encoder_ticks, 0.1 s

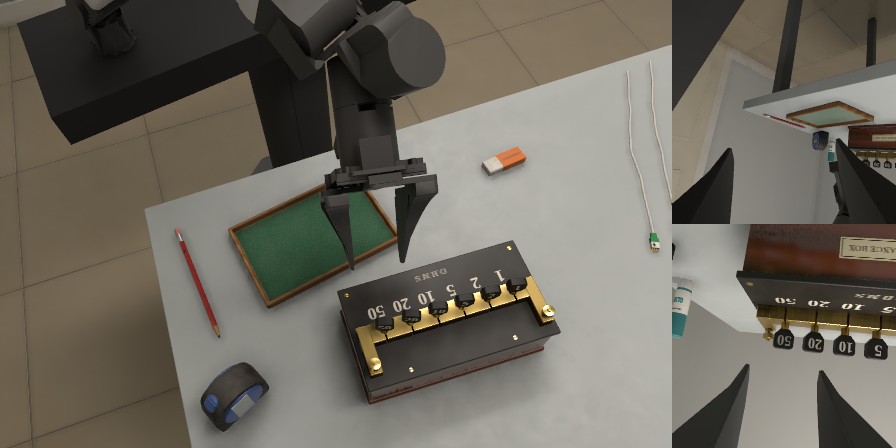R joints 22 41 72 18 126 24, 634 -157 142, 79 -31 -53, 34 94 -4, 50. L joints 42 -41 150 20 74 4, 214 92 154, 37 -71 -60, 77 59 -22, 75. Camera 848 -293 648, -46 20 -87, 48 88 -5
2301,2519,2862,2254,3479,2323,50,2530,1578,3753,2279,2891,2090,75

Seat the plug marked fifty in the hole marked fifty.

2289,2492,2829,2364,3401,2314,50,2530,1578,3753,2279,2891,2090,75
